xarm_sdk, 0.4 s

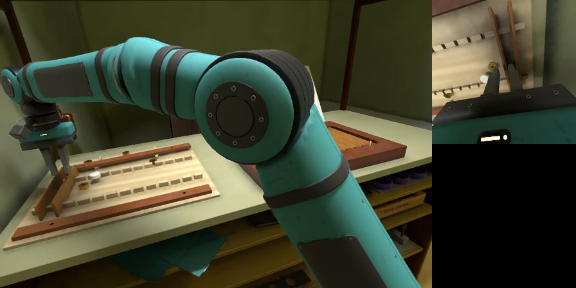R 518 732 85, 0 0 -100, -27 96 0, 20. Base. Camera -43 322 346, 93 -2 -37, -4 -100 -7
arm.set_servo_cartesian([517.8, 731.8, 85.1, 179.9, -0.1, -164.1])
arm.set_gripper_position(153)
base.move(0.0, 0.0, 0.0)

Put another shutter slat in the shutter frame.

arm.set_servo_cartesian([518.2, 731.6, 67.7, 179.9, -0.1, -164.1])
